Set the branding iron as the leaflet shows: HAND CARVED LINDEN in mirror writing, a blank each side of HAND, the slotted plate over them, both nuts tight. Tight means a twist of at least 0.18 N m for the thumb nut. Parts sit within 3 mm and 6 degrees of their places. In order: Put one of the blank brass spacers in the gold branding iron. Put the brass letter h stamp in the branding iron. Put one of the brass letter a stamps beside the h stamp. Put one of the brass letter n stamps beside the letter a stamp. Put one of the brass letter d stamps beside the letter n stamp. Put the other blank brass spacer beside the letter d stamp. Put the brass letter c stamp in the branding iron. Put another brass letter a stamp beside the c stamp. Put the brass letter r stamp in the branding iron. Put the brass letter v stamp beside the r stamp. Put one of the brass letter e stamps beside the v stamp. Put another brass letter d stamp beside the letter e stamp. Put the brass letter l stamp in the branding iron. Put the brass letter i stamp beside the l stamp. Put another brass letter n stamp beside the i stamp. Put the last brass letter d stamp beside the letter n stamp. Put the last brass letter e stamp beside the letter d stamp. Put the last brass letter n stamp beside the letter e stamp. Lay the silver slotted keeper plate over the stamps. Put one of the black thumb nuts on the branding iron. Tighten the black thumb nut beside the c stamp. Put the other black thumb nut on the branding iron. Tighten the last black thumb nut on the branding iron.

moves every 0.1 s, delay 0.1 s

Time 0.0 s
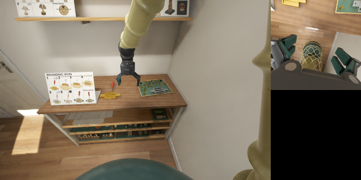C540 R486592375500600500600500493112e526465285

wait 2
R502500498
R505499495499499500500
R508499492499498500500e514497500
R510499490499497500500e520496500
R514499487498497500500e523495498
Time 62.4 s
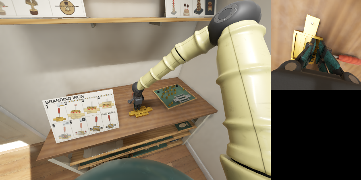C540 R501657377498600505471495595012e573509338

hold
hold
R501500500
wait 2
R500500500500500500500
hold
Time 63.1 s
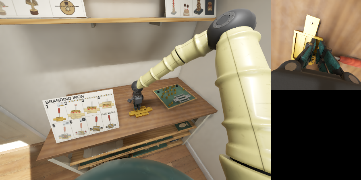C540 R501657378500600500471500596012e575512340

hold
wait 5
R500500500500500500514
R500500500500500500507
hold
hold
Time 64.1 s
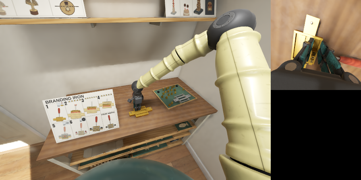C540 R501657378499600500471500596023e575512340

R499497500
R500488500
R503479502500501500500
R515476512500502500500
R529478524500503500500
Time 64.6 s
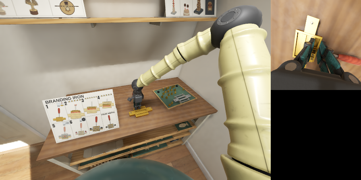C540 R501653378499600500471500596019e576510338

R541485533500505500500e536504493
R548490538500506500500e537510495
R549495538500507500500e533512496
R548497538500508500500e527513497
R549498539500508499500e524514498
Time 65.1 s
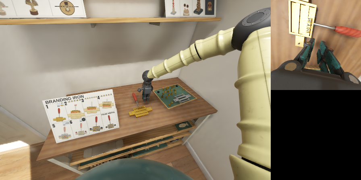C540 R522645395499600500480500598019e594512334

R549499540500508499500e522516500
R549500540500508500500
R549501539501508499500
R548501539501507499500
R547502538501507499500
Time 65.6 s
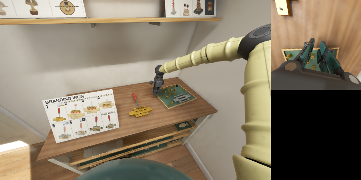C540 R549645417499600499495501600019e606521334

R544503536501506500500e512522505
R538506531500504500500e509523506
R530509524500503499500e504520507
R521511517501502499500
R509512509
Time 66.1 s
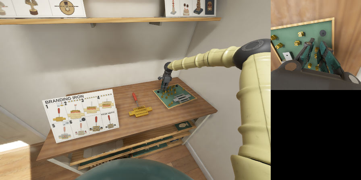C540 R572647435499600499505501600019e611532337

R502511503
hold
hold
R499499499
hold
